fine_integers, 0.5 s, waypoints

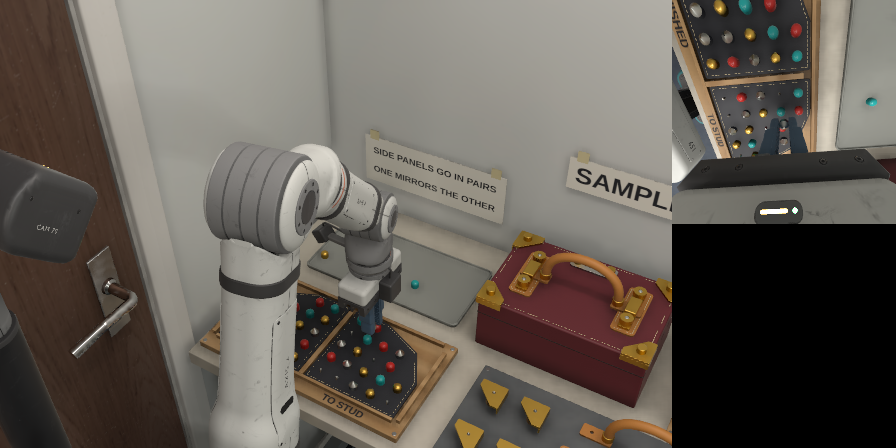R 444 56 863, 1 0 -100, 100 -4 1, 13. Camera -344 -394 1849, 64 41 -65, 50 -86 -5
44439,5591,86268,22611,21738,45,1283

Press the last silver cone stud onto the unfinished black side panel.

35532,6543,85886,22646,21772,-9,0
